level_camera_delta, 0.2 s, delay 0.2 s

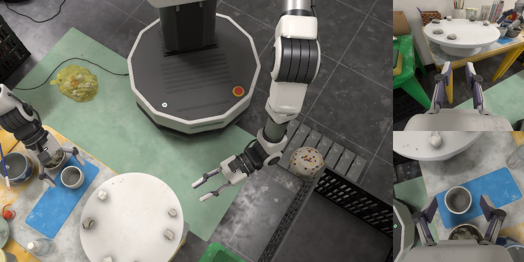R -373 1003 252, 42 76 -49, -76 0 -64, 86. L 8 1014 204, -85 21 -47, -49 0 87, 31. Camera 1073, 0 93 36, 100 1 0

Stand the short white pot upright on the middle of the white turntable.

R505537496500500500500 L500500500
